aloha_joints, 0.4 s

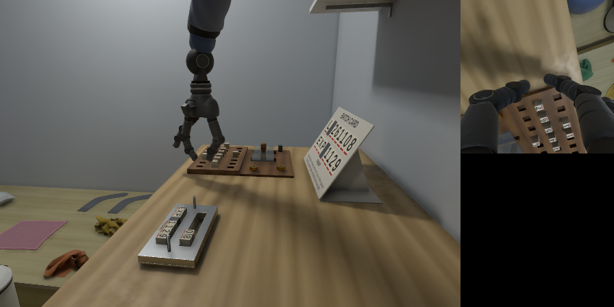R joints 95 82 -122 112 -65 -9 49, 517 -605 884, -1 1 -100, 36 93 0, 71, tips 0 -24 176, 15 21 178, -15 118 160. Torso joints 837. Base. Camera -298 -848 1122, 94 19 -27, 19 -98 -1
[1.661, 1.429, -2.132, 1.956, -1.131, -0.154, 0.858, 0.47, 0.000, -0.024, 0.176, 0.015, 0.021, 0.178, -0.015, 0.118, 0.160, 0.837, 0.000, 0.000, 0.000]

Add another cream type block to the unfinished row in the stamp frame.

[1.672, 1.244, -2.142, 1.806, -1.101, -0.076, 0.893, 0.47, 0.000, -0.024, 0.177, 0.015, 0.020, 0.178, -0.015, 0.119, 0.160, 0.835, 0.000, 0.000, 0.000]
